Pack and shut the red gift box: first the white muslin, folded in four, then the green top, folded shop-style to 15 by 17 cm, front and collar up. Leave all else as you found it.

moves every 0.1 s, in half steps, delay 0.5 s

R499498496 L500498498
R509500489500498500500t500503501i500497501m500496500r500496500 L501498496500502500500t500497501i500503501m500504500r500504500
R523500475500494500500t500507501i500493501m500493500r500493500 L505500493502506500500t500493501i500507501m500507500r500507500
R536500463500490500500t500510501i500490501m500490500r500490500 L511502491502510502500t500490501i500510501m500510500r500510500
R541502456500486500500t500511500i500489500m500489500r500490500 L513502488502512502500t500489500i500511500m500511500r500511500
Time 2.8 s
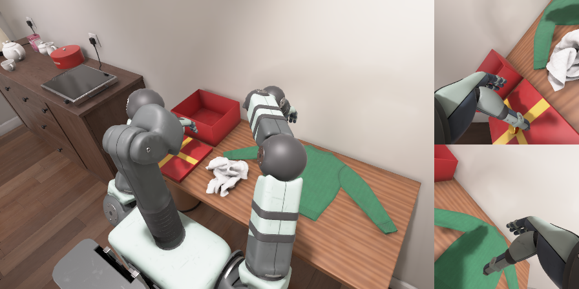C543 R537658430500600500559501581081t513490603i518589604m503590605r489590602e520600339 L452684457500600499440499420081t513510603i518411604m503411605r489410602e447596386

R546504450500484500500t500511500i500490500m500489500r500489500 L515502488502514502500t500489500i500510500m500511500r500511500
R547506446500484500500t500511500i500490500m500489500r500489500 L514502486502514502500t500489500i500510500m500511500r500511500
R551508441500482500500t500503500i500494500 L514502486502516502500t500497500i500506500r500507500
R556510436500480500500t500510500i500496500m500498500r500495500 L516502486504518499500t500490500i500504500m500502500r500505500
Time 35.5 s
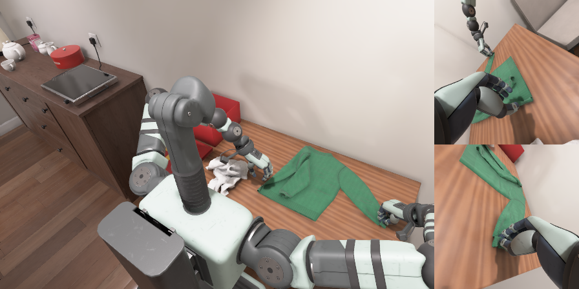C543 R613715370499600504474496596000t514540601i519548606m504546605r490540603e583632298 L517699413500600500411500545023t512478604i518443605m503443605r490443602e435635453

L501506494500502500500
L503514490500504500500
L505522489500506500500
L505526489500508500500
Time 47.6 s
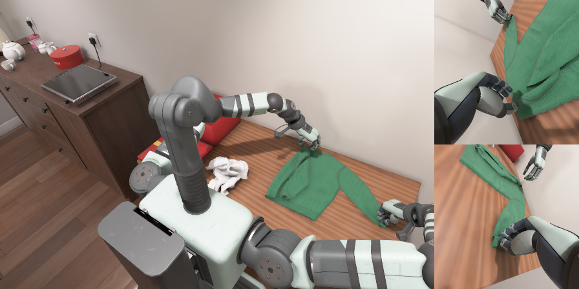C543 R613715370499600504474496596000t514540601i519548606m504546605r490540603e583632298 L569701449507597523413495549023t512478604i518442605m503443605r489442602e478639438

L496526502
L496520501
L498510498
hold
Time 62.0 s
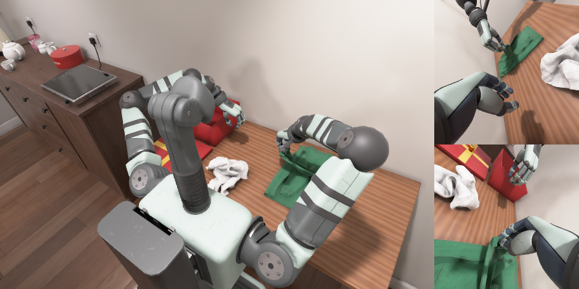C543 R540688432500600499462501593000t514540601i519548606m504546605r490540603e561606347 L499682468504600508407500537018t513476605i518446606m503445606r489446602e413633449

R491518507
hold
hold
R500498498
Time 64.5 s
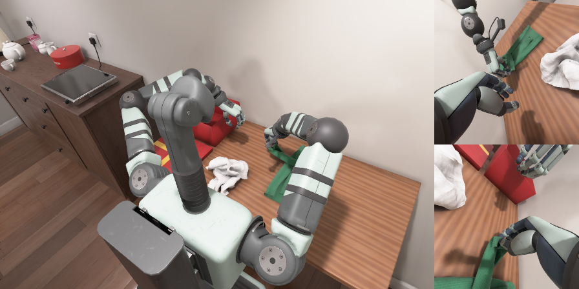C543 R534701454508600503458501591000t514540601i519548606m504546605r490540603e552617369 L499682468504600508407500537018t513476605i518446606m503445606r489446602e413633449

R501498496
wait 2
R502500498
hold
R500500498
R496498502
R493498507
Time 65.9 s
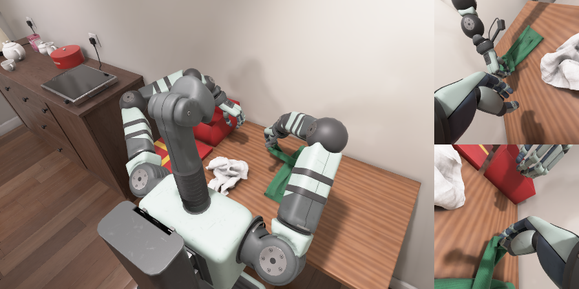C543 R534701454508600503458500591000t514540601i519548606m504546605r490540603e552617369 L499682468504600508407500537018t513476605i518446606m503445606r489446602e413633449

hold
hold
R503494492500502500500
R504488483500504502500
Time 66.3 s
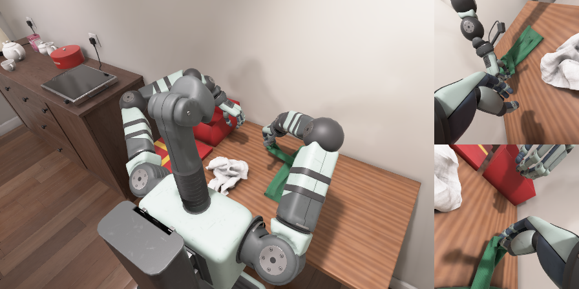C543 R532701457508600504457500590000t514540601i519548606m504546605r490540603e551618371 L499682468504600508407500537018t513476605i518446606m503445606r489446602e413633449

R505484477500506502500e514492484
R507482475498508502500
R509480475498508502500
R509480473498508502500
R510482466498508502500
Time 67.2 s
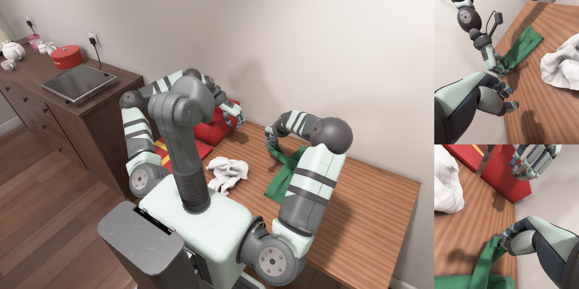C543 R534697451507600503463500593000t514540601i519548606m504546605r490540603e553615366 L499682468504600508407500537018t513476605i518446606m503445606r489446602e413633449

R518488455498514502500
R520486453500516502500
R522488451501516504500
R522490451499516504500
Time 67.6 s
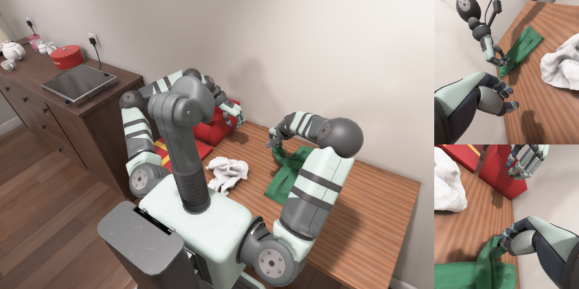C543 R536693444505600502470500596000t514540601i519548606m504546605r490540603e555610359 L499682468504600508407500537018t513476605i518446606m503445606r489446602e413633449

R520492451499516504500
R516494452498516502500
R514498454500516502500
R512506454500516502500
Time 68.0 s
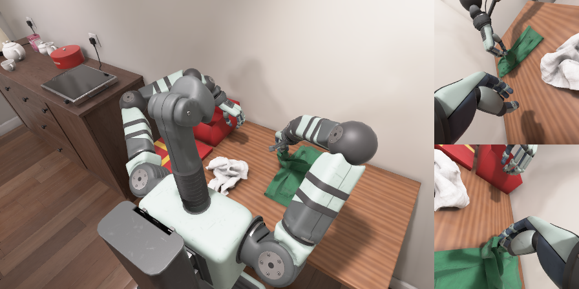C543 R540691436503600501480500598000t514540601i519548606m504546605r490540603e558606351 L499682468504600508407500537018t513476605i518446606m503445606r489446602e413633449

R512516454500518500500
R509524457500516500500
R507528459500516500500
R505532461500516500500
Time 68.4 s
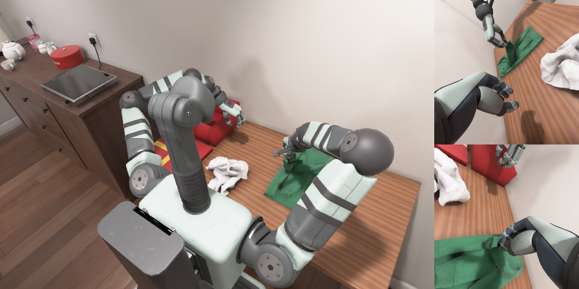C543 R545689424500600500493500600000t514540601i519548606m504546605r490540603e560603341 L499682468504600508407500537018t513476605i518446606m503445606r489446602e413633449

R502532466500514500500e510508503
R500532472500512500500
R499530476500510500500
R499530478500510498500
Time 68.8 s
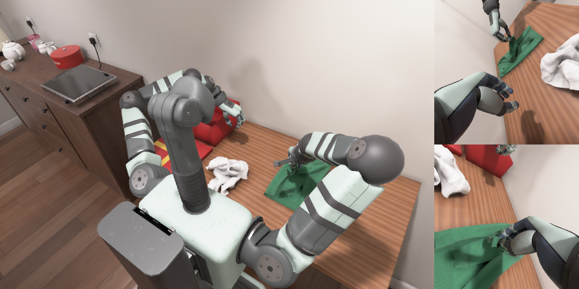C543 R547694415500600500506500600000t514540601i519548606m504546605r490540603e562603335 L499682468504600508407500537018t513476605i518446606m503445606r489446602e413633449

R500528482500510498500
R498526486500508500500
R496526488500506500500
R496522488500506500500
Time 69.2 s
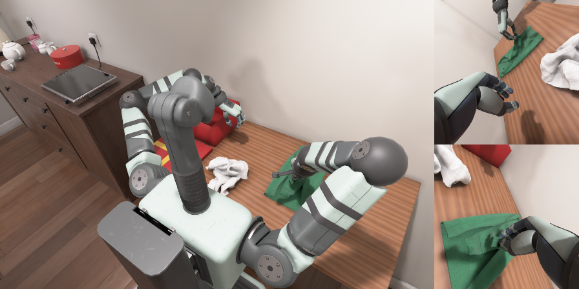C543 R548701408499600500516500599000t514540601i519548606m504546605r490540603e564604335 L499682468504600508407500537018t513476605i518446606m503445606r489446602e413633449

R497518490500506500500
R497510494
hold
hold
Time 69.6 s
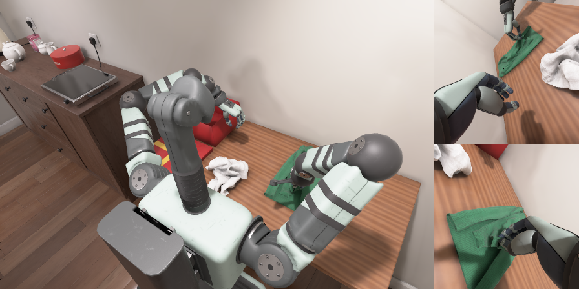C543 R547707405500600500523500597000t514540601i519548606m504546605r490540603e564605339 L499682468504600508407500537018t513476605i518446606m503445606r489446602e413633449

hold
R498500496
R493502495
R491504493
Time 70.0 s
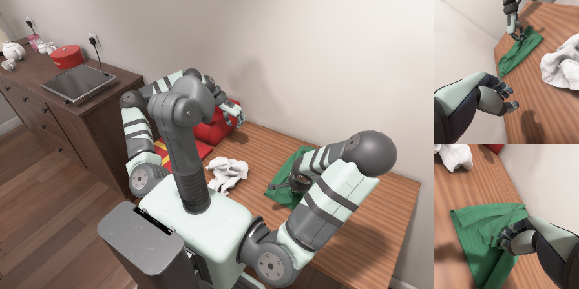C543 R547710404500600500526500597000t514540601i519548606m504546605r490540603e563606343 L499682468504600508407500537018t513476605i518446606m503445606r489446602e413633449

R491504491
R491502491
R491502493
hold
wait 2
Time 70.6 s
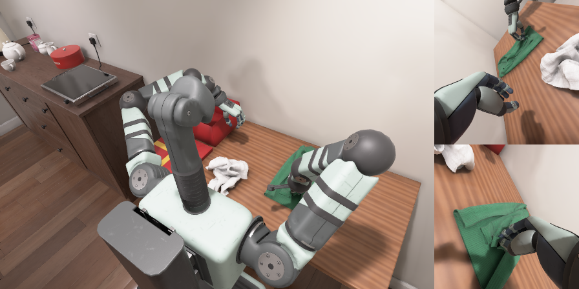C543 R546711403500600500526500597000t514540601i519548606m504546605r490540603e563606344 L499682468504600508407500537018t513476605i518446606m503445606r489446602e413633449

hold
R500498498t501510494i497487494m500496497r499505500
Rt500493501i498500498m500505499r500511500
Rt499483503i499507499m500510500r500514501
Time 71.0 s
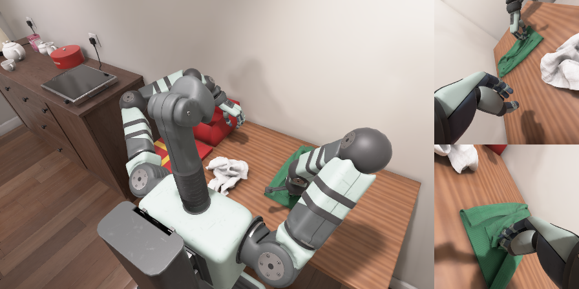C543 R544712402500600500526500597000t514540601i519548606m504546605r490540603e562606345 L499682468504600508407500537018t513476605i518446606m503445606r489446602e413633449

R500498498t500480504i500508500m500511501r501509500
Rt500484503r500507499
Rt500494501m500502500r500505499
Ri500501500
Rr500502500
R500498498
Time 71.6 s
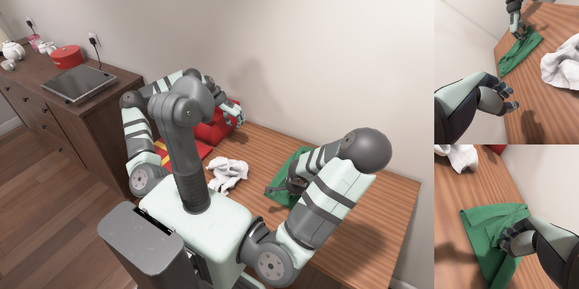C543 R544712402500600500526500597003t513535602i518550605m504550604r489549603e562606345 L499682468504600508407500537018t513476605i518446606m503445606r489446602e413633449

R500496498
hold
hold
R500498498
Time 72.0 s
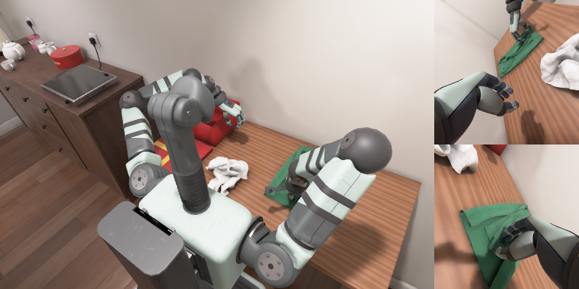C543 R544711402500600500526500597023t513521605i518557606m504557605r490557602e562606345 L499682468504600508407500537018t513476605i518446606m503445606r489446602e413633449

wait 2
R499496496500498502500
R499486496500494502500
R501474496500492500500
R501466494502490500500
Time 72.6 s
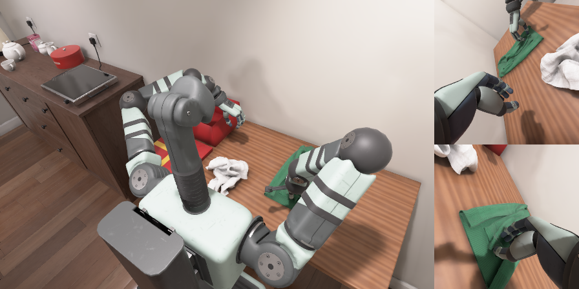C543 R544711402500600500526500597023t513522605i518557606m504557605r490557602e562606344 L499682468504600508407500537018t513476605i518446606m503445606r489446602e413633449

R499466494502486500500
R501476492500482500500
R503484490500480500500
R504490487500476500500
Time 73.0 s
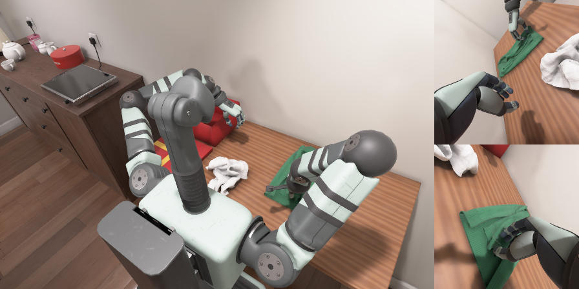C543 R544709402499600500523500597023t513522605i518557606m504557605r490557602e563605342 L499682468504600508407500537018t513476605i518446606m503445606r489446602e413633449

R504492485500472500500
R506492483500470500500
R508494481500468500500
R507496479500468500500
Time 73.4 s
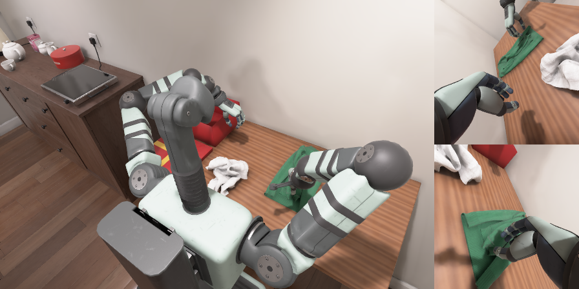C543 R544703400500600500512500599023t513522605i518557606m504557605r490557602e565604333 L499682468504600508407500537018t513476605i518446606m503445606r489446602e413633449

R507496479500468500500e525530460
R505496479500466500500
R506498481500466500500
R506502483500468500500
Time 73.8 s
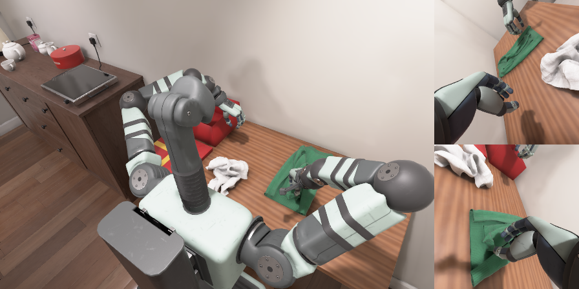C543 R546701398500600500490500600023t513522605i518557606m504557605r490557602e570608323 L499682468504600508407500537018t513476605i518446606m503445606r489446602e413633449

R504504485500468500500
R504504485500470500500
R504506485500472500500
R502506486500472500500
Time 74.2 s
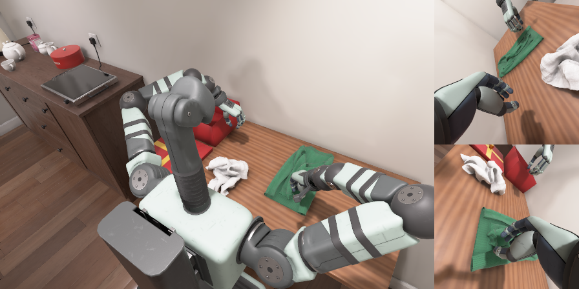C543 R548701393500600500466500594023t513522605i518557606m504557605r490557602e576614314 L499682468504600508407500537018t513476605i518446606m503445606r489446602e413633449

R502506488500474500500
R501508490500478500500
R501508492500480500500
R501506492500482500500
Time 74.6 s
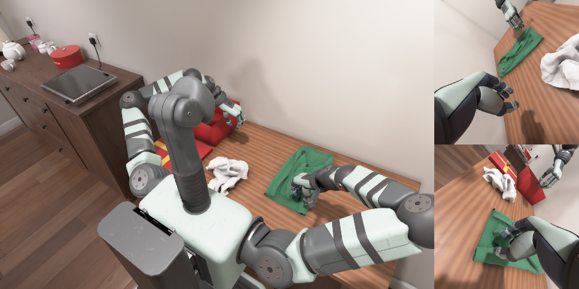C543 R549701390500600500445500583023t513522605i518557606m504557605r490557602e578617311 L499682468504600508407500537018t513476605i518446606m503445606r489446602e413633449

R501506492500486500500
R499502496500492500500
hold
hold
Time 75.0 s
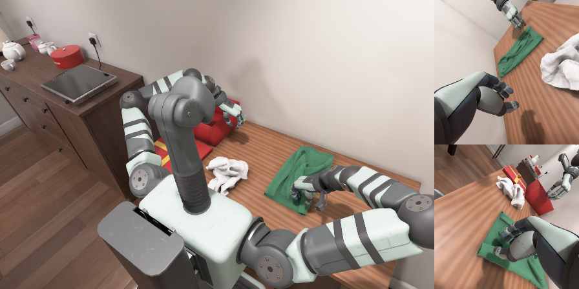C543 R549703388499600500431499573023t513522605i518557606m504557605r490557602e579618312 L499682468504600508407500537018t513476605i518446606m503445606r489446602e413633449

hold
R500500498
hold
R498506498500500498500
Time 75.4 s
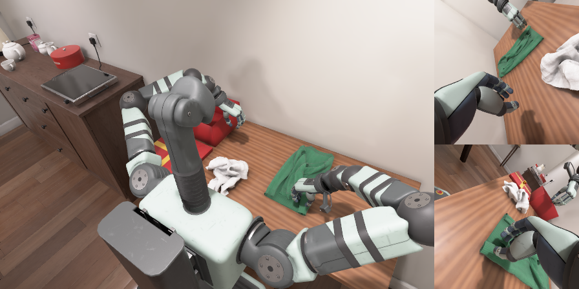C543 R550704387499600500424499565023t513522605i518557606m504557605r490557602e579618313 L499682468504600508407500537018t513476605i518446606m503445606r489446602e413633449

R496514499498498496500
R496520499497496494500
R496522499497494494500
R496524499495494495500
R496524499495496493500
R496522499497496494500
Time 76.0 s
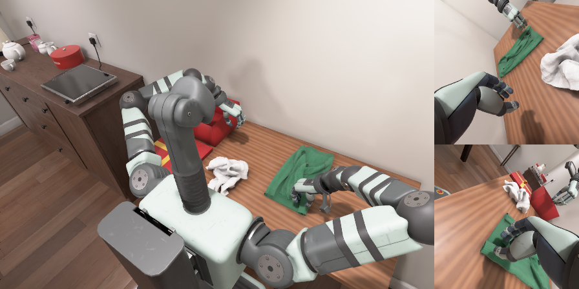C543 R550705387500600500424500565023t513522605i518557606m504557605r490557602e579618314 L499682468504600508407500537018t513476605i518446606m503445606r489446602e413633449

R496516499498496496500
R500508498
R500502498
hold
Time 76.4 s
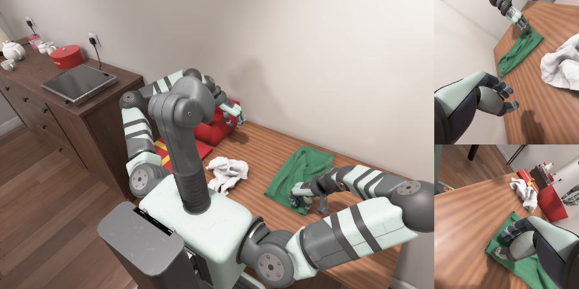C543 R549710387504600497422505562023t513522605i518557606m504557605r490557602e579618319 L499682468504600508407500537018t513476605i518446606m503445606r489446602e413633449

hold
Rt500504500i500496500m500497500r500497500
Rt500506500i500494500m500495500r500495500
Ri500494500
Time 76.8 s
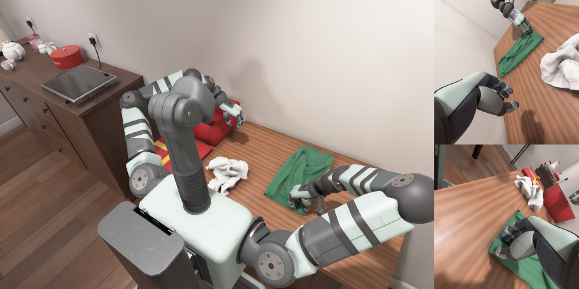C543 R549714387507600495420509560023t513522605i518557606m504557605r490557602e579618324 L499682468504600508407500537018t513476605i518446606m503445606r489446602e413633449

Rt500505500i500494500m500495500r500495500
Rt500505500i500494500m500495500r500495500
Rt500505500i500494500m500495500r500495500
Rt500505500i500493500m500495500r500495500
Rt500505500i500493499m500495500r500495500
Rt500505500i500493499m500495500r500495500
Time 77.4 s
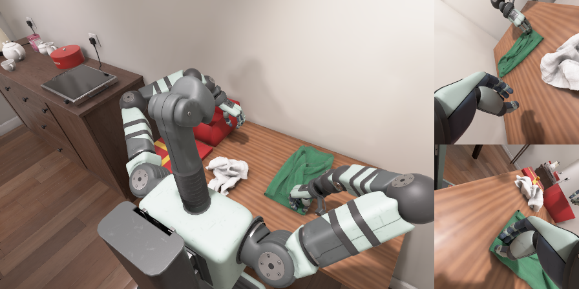C543 R549714387507600495420509560014t513526605i518552606m504553605r490553602e579618324 L499682468504600508407500537018t513476605i518446606m503445606r489446602e413633449

Rt500506500m500495500r500495500
Rt500507500i500496499m500495500r500495500
Rt500507499i499499500r500495500
Rt502516494i498494497m500496497
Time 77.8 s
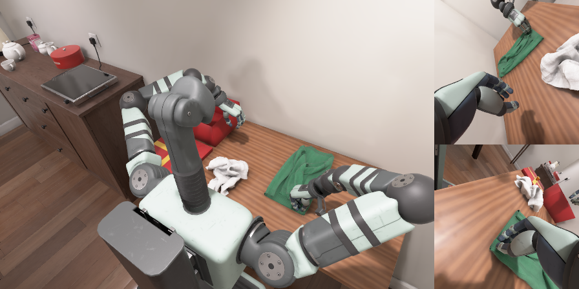C543 R549714387507600495420509560002t513531605i518545606m504547605r490547602e579618324 L499682468504600508407500537018t513476605i518446606m503445606r489446602e413633449

Rt503529488i497485493m501491495
Rt505535481i497479489m501489494
Rt506534482m500490495
hold
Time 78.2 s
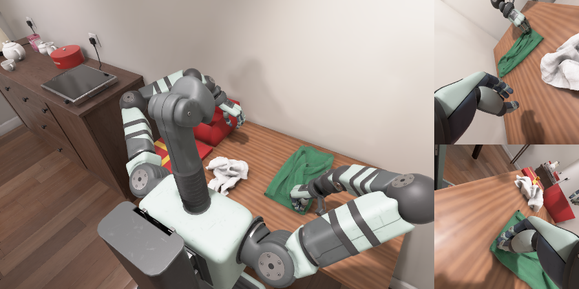C543 R549714387507600495420509560000t512534606i518541605m504542606r489542602e579618324 L499682468504600508407500537018t513476605i518446606m503445606r489446602e413633449

hold
hold
hold
hold
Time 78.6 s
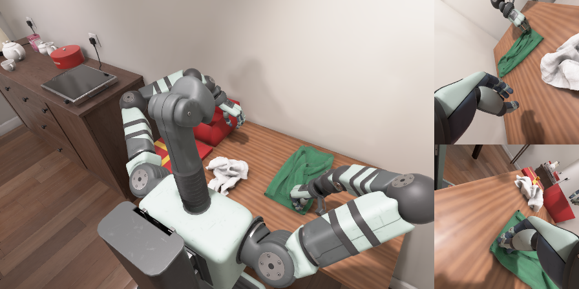C543 R549714387507600495420509560000t512538605i518541605m505540605r489538602e579618324 L499682468504600508407500537018t513476605i518446606m503445606r489446602e413633449

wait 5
R498500500
R496500501
R494500503
R492500503
R492500503
R492500503
R491498505
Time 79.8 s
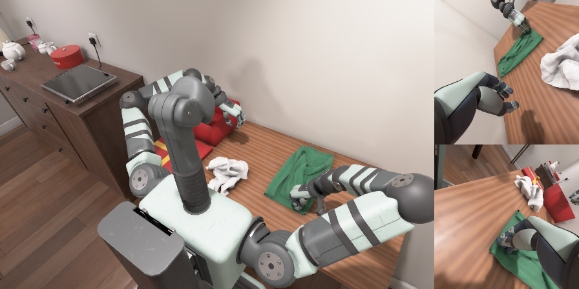C543 R548714387507600495420509560000t512541604i519540605m504540605r489538602e579618324 L499682468504600508407500537018t513476605i518446606m503445606r489446602e413633449

R491498505t505530483
R491500505
R493500505
R494498503t501496500i499501500m499502500r500504500
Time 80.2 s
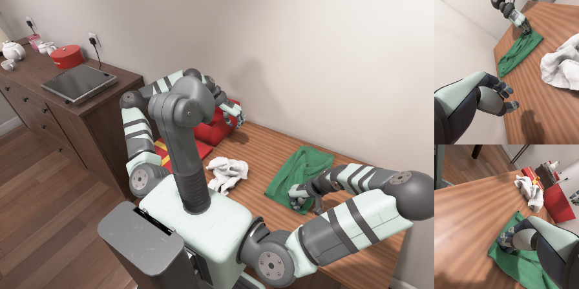C543 R547714388507600495420509560000t512541604i519540605m504540605r489538602e579618325 L499682468504600508407500537018t513476605i518446606m503445606r489446602e413633449

R494498501
Rt505531483i496481490m500490495r500499500
Ri497478489
Rm501490495r500497500
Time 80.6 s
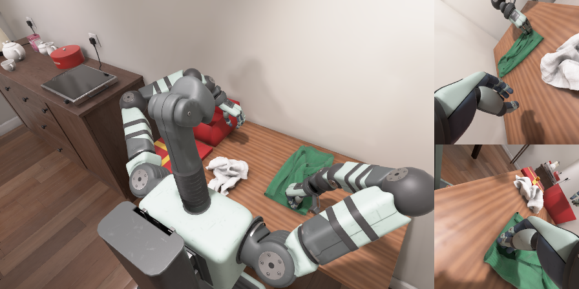C543 R545714390507600495420509560000t512541604i519540605m504540605r489538602e578618327 L499682468504600508407500537018t513476605i518446606m503445606r489446602e413633449

Ri497482490
hold
Ri497482490
hold
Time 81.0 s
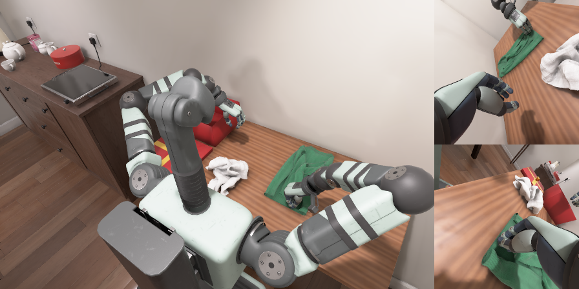C543 R544714390507600495420509560000t512541604i518541605m504540605r489540602e578618328 L499682468504600508407500537018t513476605i518446606m503445606r489446602e413633449

Rt502494501i500502501m501502500r500504500
Rt501493501
Rt500493500i501501500
Rt503522489i498483492m501492496r500498500
Rt504530484i497479489m501490495
Rt505529485i497481490r500497500
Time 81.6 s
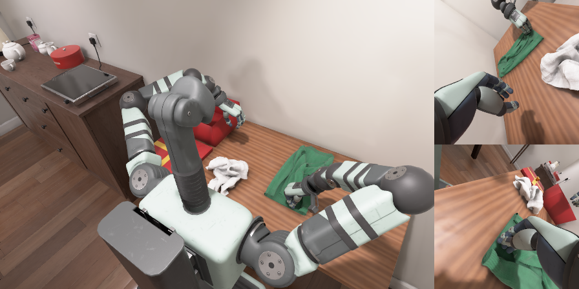C543 R544714390507600495420509560000t511544603i518540605m502539605r489538602e578618328 L499682468504600508407500537018t513476605i518446606m503445606r489446602e413633449

hold
Rt506527485
hold
hold
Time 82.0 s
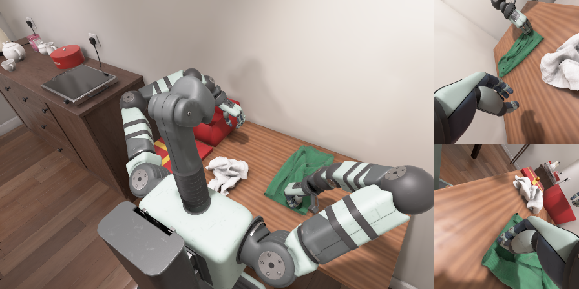C543 R544714390507600495420508560000t511541603i518541605m503540605r489541602e578618328 L499682468504600508407500537018t513476605i518446606m503445606r489446602e413633449

hold
Rt500493501i500502501m499502500r500504500
Ri501502500
Rt499493500i501502500r500503500
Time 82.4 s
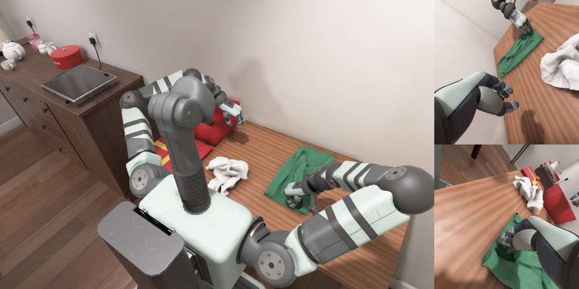C543 R544714390507600495420508560000t512544603i518540605m504540605r489539602e578618328 L499682468504600508407500537018t513476605i518446606m503445606r489446602e413633449

Rt502513495i499489496m500494498r500497500
Rt503523488i498483492m501491496
Rt504527485i496482491m502490495
Rt504524486i496486492
Rt505521488i498485492
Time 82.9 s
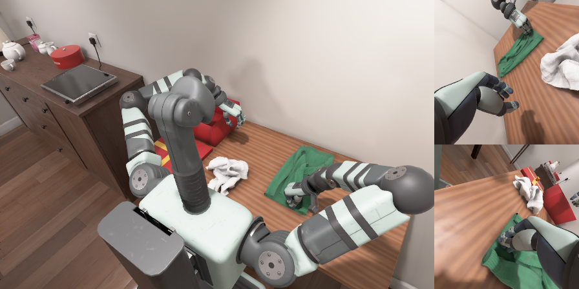C543 R544714390507600495420509560000t511542603i519542605m503541605r489541602e578618328 L499682468504600508407500537018t513476605i518446606m503445606r489446602e413633449

Rt506520489
Ri498484491
Rt501487504i501503500m500503500r500504500
Rt501487505m500503501
